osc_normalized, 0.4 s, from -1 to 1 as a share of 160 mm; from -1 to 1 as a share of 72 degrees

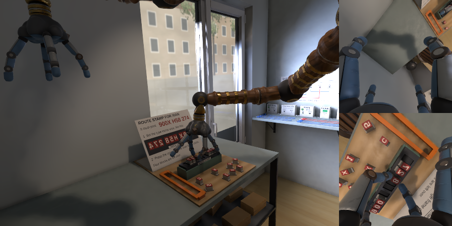R 647 -213 100, 2 15 -99, 98 -20 -1, 33, tips 0 -26 179, 142 0 161, 0 26 179, -139 0 163. L 763 340 534, 0 0 -100, 0 -100 0, 195, tips 0 110 179, 110 0 179, 0 -110 179, -110 0 179. Base. Camera 43 412 483, 78 -60 -18, -62 -78 -8

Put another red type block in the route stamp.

[-0.236, -0.281, 0.021, -0.041, -0.004, 0.287, 0.64, 0.000, -0.007, 0.000, 0.015, 0.000, -0.015, 0.000, 0.000, 0.000, -0.031, 0.000, -0.023, 0.001, 0.002, -0.001, 0.000, 0.000, 0.000, -1.00, 0.000, 0.000, 0.000, 0.000, 0.000, 0.000, 0.000, 0.000, 0.000, 0.000, 0.000, 0.000, 0.000, 0.000, 0.000]
